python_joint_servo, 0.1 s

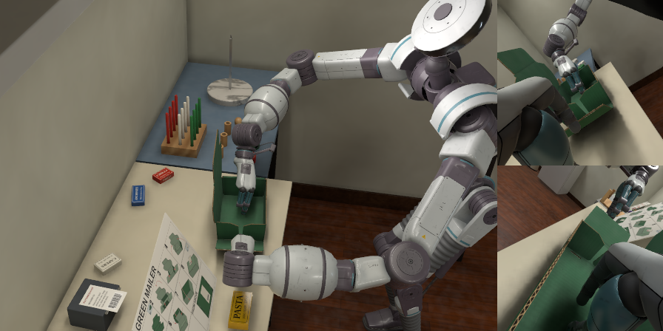R joints 87 44 -82 98 88 -41 -35, 701 -43 827, 12 10 -99, 19 97 12, 14, tips 21 34 153, 23 82 155, 9 55 93. L joints 75 42 -42 65 113 -91 -90, 764 298 894, 0 -34 -94, 18 93 -33, 35, tips 21 -20 153, 21 -96 155, 9 -54 93. Torso joints 467. Base. Camera 1010 1578 2243, -16 -79 -60, -99 17 3
right.servo_j([1.523, 0.766, -1.428, 1.719, 1.538, -0.717, -0.619])
right.gripper.move(0.014)
right.move_thumb(0.021, 0.034, 0.153)
right.move_index(0.023, 0.082, 0.155)
right.move_middle(0.009, 0.055, 0.093)
left.servo_j([1.310, 0.734, -0.725, 1.126, 1.968, -1.590, -1.570])
left.gripper.move(0.035)
left.move_thumb(0.021, -0.020, 0.153)
left.move_index(0.021, -0.096, 0.155)
left.move_middle(0.009, -0.054, 0.093)
torso.move(0.467)
base.move(0.000, 0.000, 0.000)

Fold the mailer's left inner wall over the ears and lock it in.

right.servo_j([1.506, 0.767, -1.425, 1.707, 1.555, -0.701, -0.650])
right.gripper.move(0.021)
right.move_thumb(0.022, 0.027, 0.155)
left.servo_j([1.281, 0.711, -0.723, 1.111, 2.026, -1.568, -1.593])
left.move_index(0.021, -0.097, 0.155)
left.move_middle(0.008, -0.055, 0.092)
torso.move(0.466)
